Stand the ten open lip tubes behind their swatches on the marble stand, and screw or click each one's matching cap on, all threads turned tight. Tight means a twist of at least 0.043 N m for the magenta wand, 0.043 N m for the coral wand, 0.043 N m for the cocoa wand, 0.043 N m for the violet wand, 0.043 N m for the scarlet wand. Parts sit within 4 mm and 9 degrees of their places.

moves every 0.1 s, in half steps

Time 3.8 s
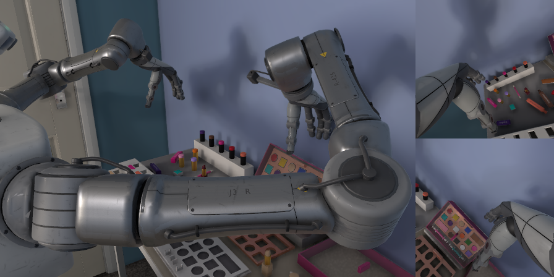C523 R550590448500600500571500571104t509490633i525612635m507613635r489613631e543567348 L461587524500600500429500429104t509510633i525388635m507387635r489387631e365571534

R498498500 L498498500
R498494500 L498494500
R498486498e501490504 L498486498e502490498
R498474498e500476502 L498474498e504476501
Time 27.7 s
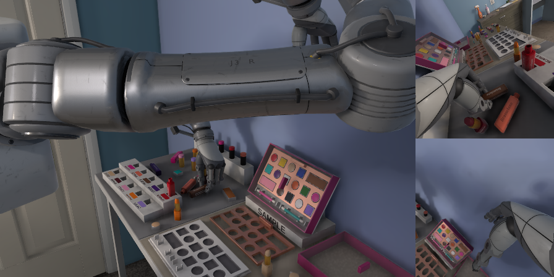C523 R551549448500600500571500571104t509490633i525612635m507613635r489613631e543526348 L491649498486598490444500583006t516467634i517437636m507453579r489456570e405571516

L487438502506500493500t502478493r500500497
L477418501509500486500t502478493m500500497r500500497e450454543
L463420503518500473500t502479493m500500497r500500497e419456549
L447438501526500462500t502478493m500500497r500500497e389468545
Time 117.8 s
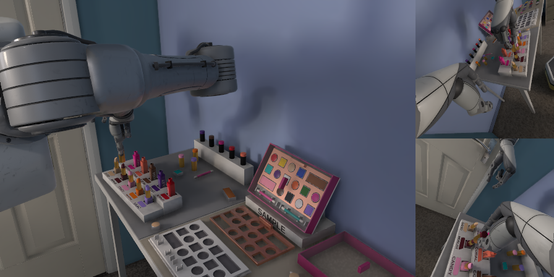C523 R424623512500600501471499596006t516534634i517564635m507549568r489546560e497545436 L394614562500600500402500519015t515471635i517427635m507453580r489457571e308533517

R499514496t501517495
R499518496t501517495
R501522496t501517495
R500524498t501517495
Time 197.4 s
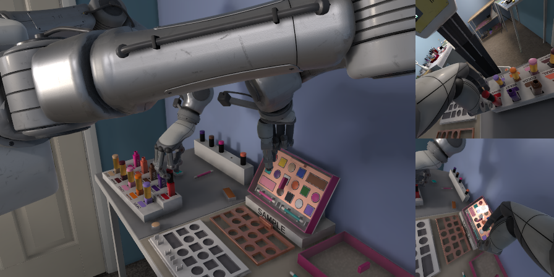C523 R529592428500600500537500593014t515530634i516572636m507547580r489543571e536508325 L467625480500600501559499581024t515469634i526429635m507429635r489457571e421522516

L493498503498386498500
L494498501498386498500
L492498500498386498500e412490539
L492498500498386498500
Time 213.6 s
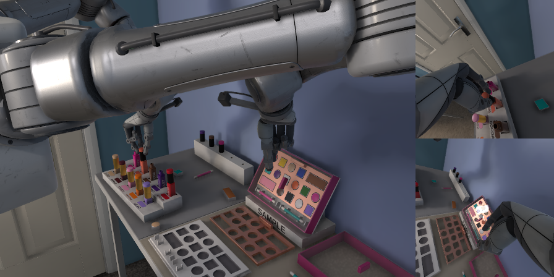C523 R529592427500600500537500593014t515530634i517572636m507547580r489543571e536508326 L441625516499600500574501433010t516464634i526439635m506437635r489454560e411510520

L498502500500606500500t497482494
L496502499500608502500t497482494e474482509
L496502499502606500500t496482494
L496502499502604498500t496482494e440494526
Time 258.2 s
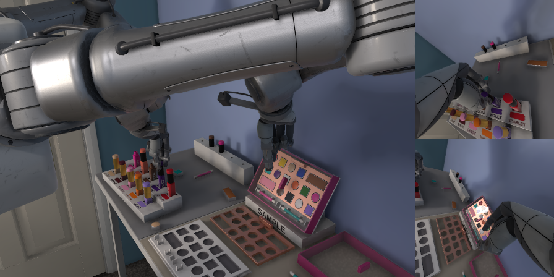C523 R529592428500600500537500593014t515530634i516572636m507547580r489543571e536507326 L458626491500600500459500409010t517462635i526436635m506434636r489455561e416516519

L496498501500608500500t501483494
L496498501500608498500t501483494r500499499e443448519
L494498501498606500500t501483494m500510495e425468526
L494498501498604500500t501483494e405494536
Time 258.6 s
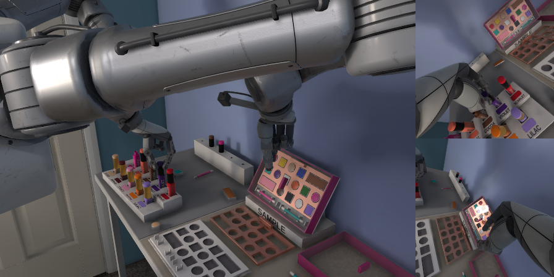C523 R529592428500600500537500593014t515530634i517572636m507547580r489543571e536508326 L457626491499600501405499468010t517462634i526436635m506435635r489454560e403507524

L495498503498604500500t501483494e423496527
L497498504498604500500t501483494e473478505
L500498502496602499500t501483494
L504498503496600497500t501484494e586450450
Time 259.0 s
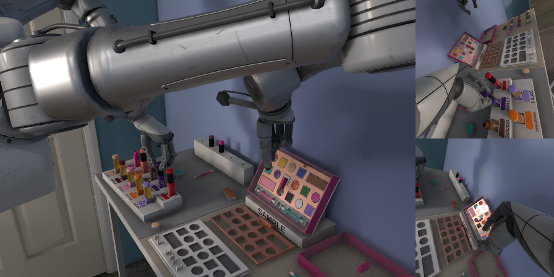C523 R528592428500600500537500593014t515530634i517572636m507547580r489543571e536507326 L457626491500600501410499545010t517461634i526437635m506435635r489454560e397502525

L504496503498602500500t500484494
L504496503498600500500t500484494e607482436
L500496502500584502500t500484494
L498496500500562502500t500484495i498510497
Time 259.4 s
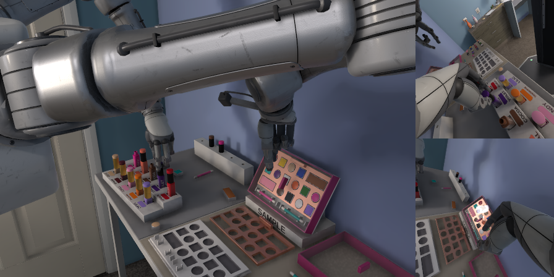C523 R529592428500600500537500593014t515530634i516572636m507547580r489543571e536508326 L457626492501600500458500591010t517461634i526434636m506437635r489454560e416496513

L498496500500532502500t500485495m501508497
Lt500485495m501507497
Lt500484495i497512496
L498498498500500500500t500484495
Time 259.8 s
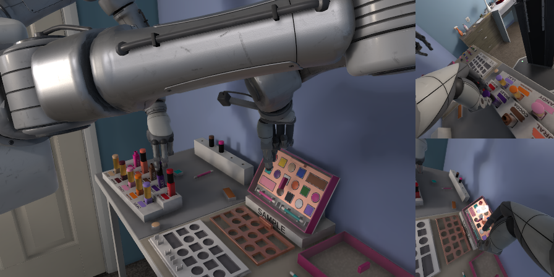C523 R529592428500600500537500593014t515530634i516572636m507547580r489543571e536508326 L457626492500600500467500594010t517461634i526433636m506438634r489454560e419497511

Lt500484495m500505498
Lt500484495
L498498498500504500500t500484495
L498498498500522500500t500484495i498513496e533506476
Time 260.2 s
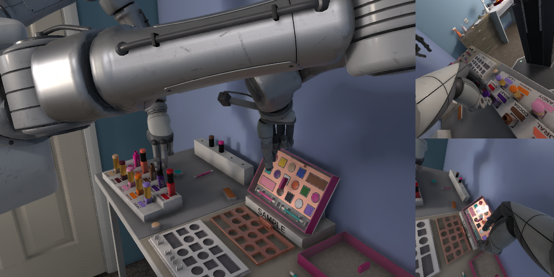C523 R529592428500600500537500593014t515530634i516572636m507547580r489543571e536508326 L457626492500600500471500596010t517461634i525433636m506438634r489454560e420497510

L498500500500540500500t500484494
L500500498500548500500t499484495
L500498498500544500500t499484494i498513495m500503498
L498498500500526502500t499484494i498514495
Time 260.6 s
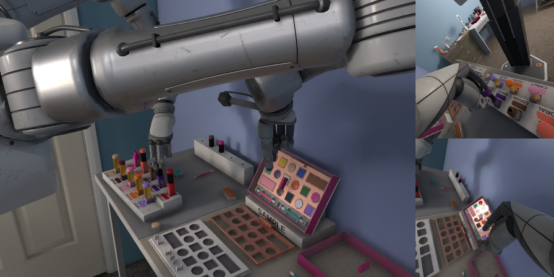C523 R529592428500600500537500593014t515530634i517572636m507547580r489543571e536508326 L458626492500600500503500600008t517461634i525433636m506441633r489454560e428498503

Lt499484494m500501499
Lt499484494
Lt499484494m501500500
L496498499500492498500t499489497i499509497
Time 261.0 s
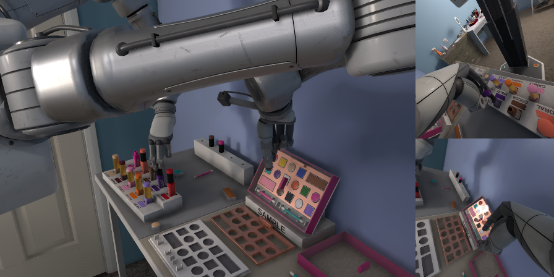C523 R529592428500600500537500593014t515530634i516572636m507547580r489543571e536508326 L458626492500600500503500600008t517461634i526433636m507441633r489454560e430498502

L496498499500468498500t500498499i500502499m499500500e490498510
L496498499500454500500t500501500i500499500m499500500
L496498499500470500500m499499500
L498498500500490500500i499499500
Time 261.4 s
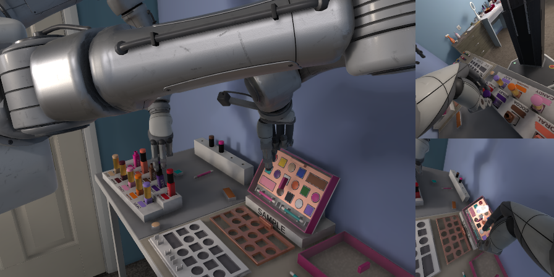C523 R528592428500600500537500593014t515530634i516572636m507547580r489543571e536507326 L457626492500600500480500598012t516463634i526431636m506440633r489454560e427496504

Lt500501500m500498500
L498500500t499503500i500496500m500496500
Lt499509500i500493500m501491501r500502504
Lt498510500i500492500m501488502r500503507
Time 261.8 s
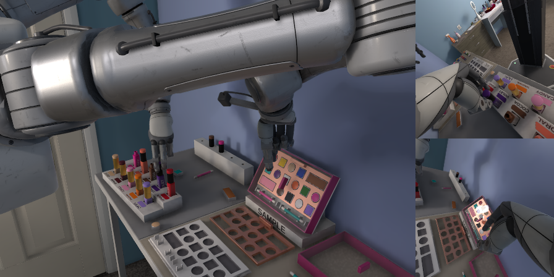C523 R529592428500600500537500593014t515530634i517572636m507547580r489543571e536508326 L458626492500600500480500598023t515469634i525426636m506434634r489455562e427497504

Li500496500m501490502r500502508
L498494500t499503500i500500499m500494501r500501506
L498482500r500500504
L499468504500494500500i500501500m500498500r500500503
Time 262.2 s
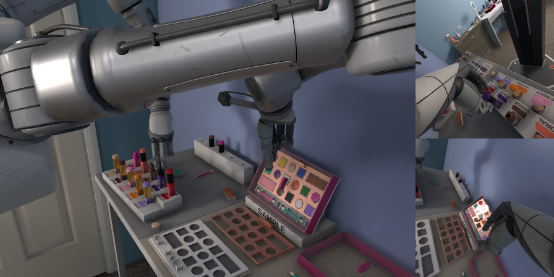C523 R529592428500600500537500593014t515530634i516572636m507547580r489543571e536508326 L458624492500600500480500598033t515474634i525425635m507426635r489457569e426495504

L507462516500478500500e473476511
L516462530500458498500
L527472548500436498500
L536484562500420500500
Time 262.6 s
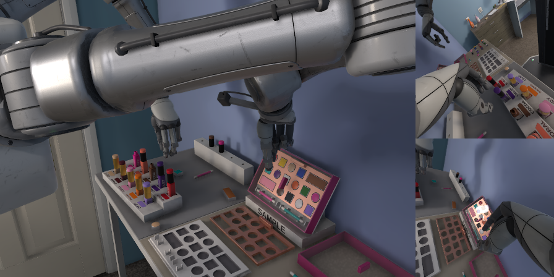C523 R528592428500600500537500593014t515530634i516572636m507547580r489543571e536508326 L463617500500600500445500584033t515474634i525425636m507425635r489456571e419490507

L539492567500412500500
L539494567500410498500
L539496567500410498500
L540498565500410498500
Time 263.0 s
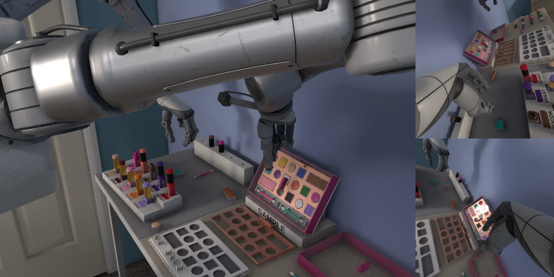C523 R529592428500600500537500593014t515530634i516572636m507547580r489543571e536508326 L471616513499600500408500539033t515474634i525425636m507425635r489456571e413489512

L539498567500410498500
L539500567500410498500
L540502565502410498500
L540502565502410498500
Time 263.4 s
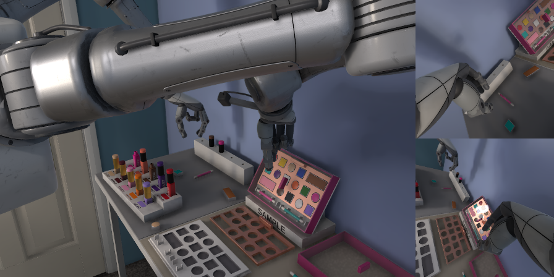C523 R529592428500600500537500593014t515530634i516572636m507547580r489543571e536508326 L482616529500600499407500464033t515474634i525425636m507425635r489456571e410493515

L538504563502416498500e482570537
L537506561502418498500e491580533
L534508564500416498500e529570506
L537510561500416498500e558560483
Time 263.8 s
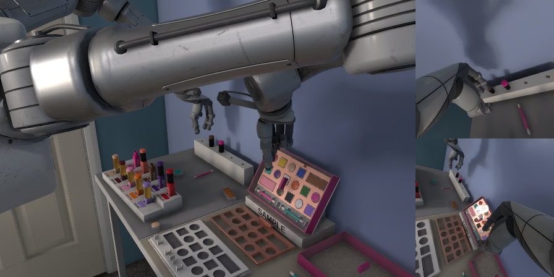C523 R528592428500600500537500593014t515530634i517572636m507547580r489543571e536507326 L490618543500600499446499416033t515474634i525425636m507425635r489456571e410506520

L537514557502422500500
L533520548502432500500
L520524531502454500500
L509522514502476498500
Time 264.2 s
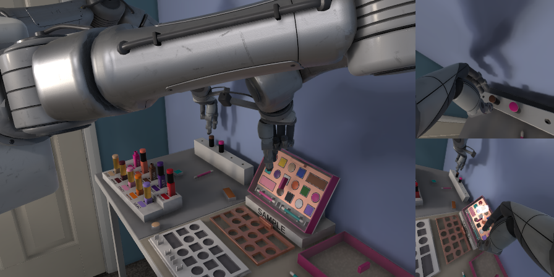C523 R529592428500600500537500593014t515530634i516572636m507547580r489543571e536507326 L496622551500600499484499401033t515474634i525425636m507425635r489456571e422519515

L499514506502490498500
L496506499
L498500500
hold
